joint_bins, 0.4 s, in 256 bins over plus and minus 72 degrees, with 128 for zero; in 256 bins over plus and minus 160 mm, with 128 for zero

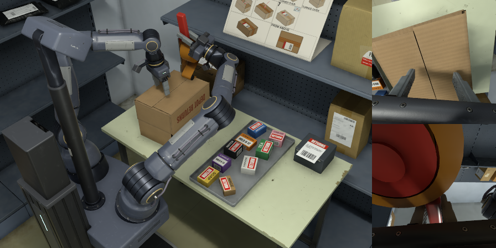R joints 6 57 42 56 62 70 67, 584 71 409, -13 92 37, -98 -7 -18, 22. L joints -18 21 18 89 -25 78 25, 438 67 230, 10 -3 -99, 27 96 0, 70. Torso joints 360. Base. Camera -490 -941 1218, 54 52 -66, 66 -75 -5

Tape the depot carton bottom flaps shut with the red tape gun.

128 128 128 128 128 128 128 0 152 126 137 124 135 124 41 161 128 128 128 128
